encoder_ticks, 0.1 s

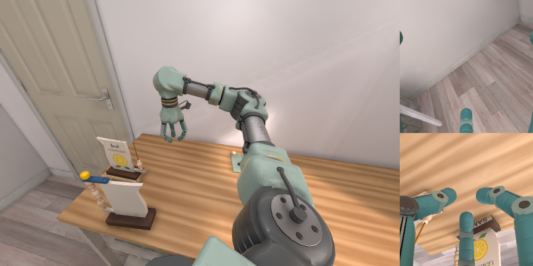R joints 101 68 -86 95 140 -131 -67, 460 -454 1005, 2 -4 -100, -79 62 -4, 27, tips 0 -22 147, 19 11 147, -18 11 147. L joints 4 70 63 133 -137 106 -95, 379 487 1233, 97 4 -25, 6 -100 4, 142, tips 0 82 147, 71 -41 147, -71 -41 147. Torso joints 317. Base. Head -56 33. Camera 74 -74 1372, 47 -70 -54, -83 -56 0
3193,2823,1075,3130,3646,558,1284,27,0,-22,147,19,11,147,-18,11,147,2090,2849,2760,3565,485,3257,968,142,0,82,147,71,-41,147,-71,-41,147,317,0,0,2048,1411,2423

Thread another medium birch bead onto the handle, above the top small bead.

3172,2942,1081,3202,3619,577,1281,28,0,-22,147,19,11,147,-19,11,147,2090,2850,2759,3565,484,3257,968,142,0,82,147,71,-41,147,-71,-41,147,317,0,0,2048,1411,2423
